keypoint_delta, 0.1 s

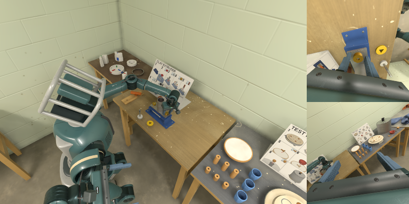R -61 571 200, 90 29 32, 27 20 -94, 110. L 121 915 831, -15 97 17, -95 -9 -29, 40. Base. Camera 1022, 2 70 72, 100 -2 0

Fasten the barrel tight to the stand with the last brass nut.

R500500500 L500500501515507473484494524 B500500500
